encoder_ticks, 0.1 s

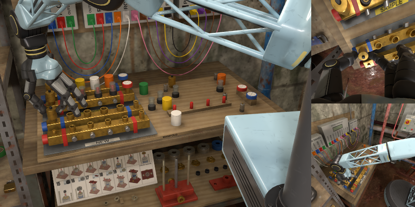R joints -65 70 -36 57 35 65 134, 632 659 113, -1 -5 -100, -20 -98 5, 29, tips 0 -27 176, 30 100 174, 0 26 177, -30 97 175. Torso joints 589. Camera -328 396 630, 88 -7 -48, -9 -100 -2
1308,2844,1641,2693,2451,2792,3575,29,0,-27,176,30,100,174,0,26,177,-30,97,175,589

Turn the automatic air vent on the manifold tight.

1308,2837,1639,2695,2449,2797,3575,44,0,-37,176,30,112,166,0,35,178,-30,111,167,589
